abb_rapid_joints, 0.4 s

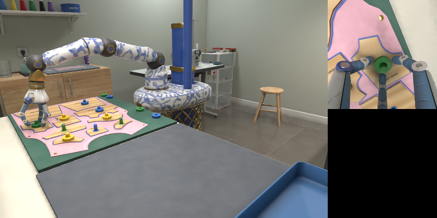R joints -6 68 -11 38 11 65 59, 749 25 37, 17 0 -99, 49 -87 8, 48, tips 0 -31 147, 28 17 146, -27 16 147. Torso joints 478. Base. Camera 910 1082 386, -61 -73 -32, -76 65 -3
MoveAbsJ [-5.6,67.5,-10.7,38.1,10.7,65.1,58.5], vmax, fine, tool0;
g_MoveTo 47.5;
Set_thumb [0.0,-31.2,146.9];
Set_index [27.9,16.5,146.4];
Set_middle [-27.1,16.3,146.9];
Set_torso [478.2];
Set_base [0.0,0.0,0.0];

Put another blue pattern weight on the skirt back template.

MoveAbsJ [-5.5,61.9,-10.4,43.9,10.4,65.0,56.1], vmax, fine, tool0;
g_MoveTo 52.8;
Set_thumb [0.0,-34.2,146.9];
Set_index [29.9,17.5,146.4];
Set_middle [-30.1,17.3,146.9];
Set_base [0.0,-0.1,0.0];
